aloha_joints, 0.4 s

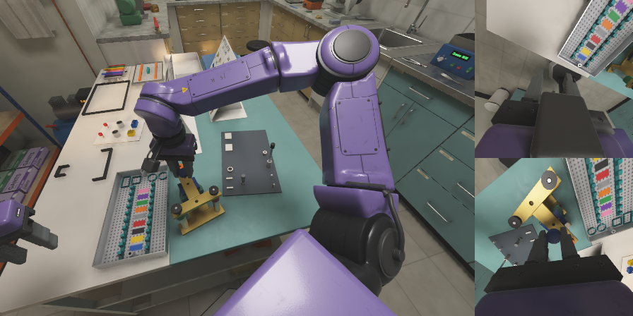R joints 135 38 55 111 95 90 -105, 447 -138 184, 0 0 -100, 68 74 0, 26. L joints 141 43 49 111 -30 -93 70, 454 187 201, 0 0 -100, -16 -99 0, 42. Torso joints 736. Base. Head -40 49. Camera 110 -50 600, 51 -42 -75, -64 -77 0
[2.460, 0.755, 0.859, 1.941, -0.519, -1.623, 1.222, 0.44, 2.356, 0.658, 0.958, 1.943, 1.655, 1.566, -1.841, 0.28, 0.736, 0.000, 0.000, 0.000, -0.698, 0.850]

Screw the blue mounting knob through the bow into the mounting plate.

[2.460, 0.755, 0.859, 1.942, -0.519, -1.623, 1.222, 0.44, 2.305, 0.659, 0.936, 1.974, 1.617, 1.494, -1.781, 0.20, 0.736, 0.000, 0.000, 0.000, -0.696, 0.850]
